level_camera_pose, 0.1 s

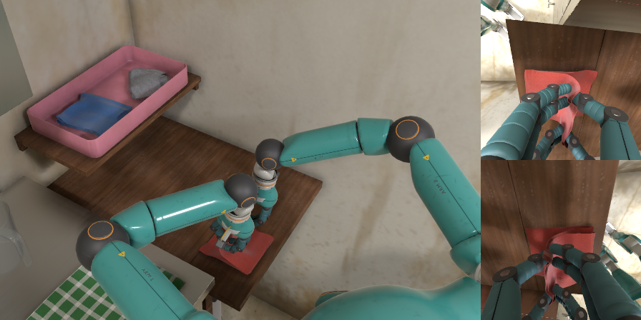R 44 965 800, -16 99 -2, 86 13 -50, 0, tips 0 -22 143, 12 -9 142, -12 -8 143. L -6 964 725, -8 99 14, -86 -14 50, 0, tips 0 22 143, 12 7 143, -12 7 143. Base. Camera 1848, 1 68 73, 100 -2 0
R511741450484599498586513450000t500500500i500500500m500500500 L499741431492599514414486550000t500500500i500500500m500500500 B500500500

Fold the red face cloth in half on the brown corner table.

R506746453484599498586513450000t500505498i500498499m500497498 L494746434492599515414486550000t500492497i500504498m500503498
